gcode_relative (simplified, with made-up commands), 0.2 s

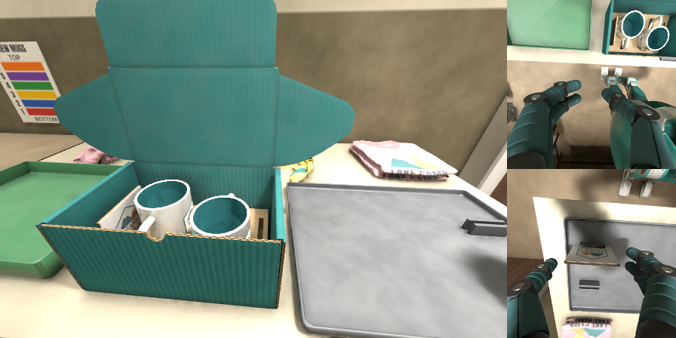R 371 -392 107, 0 0 -100, -13 99 0, 102, tips 0 -60 146, 12 58 147, -12 59 147. L 288 310 348, 1 0 -100, 0 -100 0, 29, tips 0 24 145, 12 -23 146, -12 -23 146. Base. Head 6 29. Camera 199 9 279, 87 9 -48, 10 -100 0

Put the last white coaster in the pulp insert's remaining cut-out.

T1 G91 G1 X0.3 Y0.1 Z-12.8 A0.0 B0.0 C0.0 S82.6
T1 M100 (thumb) 0.0 8.0 0.0
T1 M100 (index) 0.0 -6.4 0.0
T1 M100 (middle) 0.0 -7.4 0.0
T2 G91 G1 X0.0 Y0.0 Z0.0 A0.0 B0.0 C0.0 S29.8
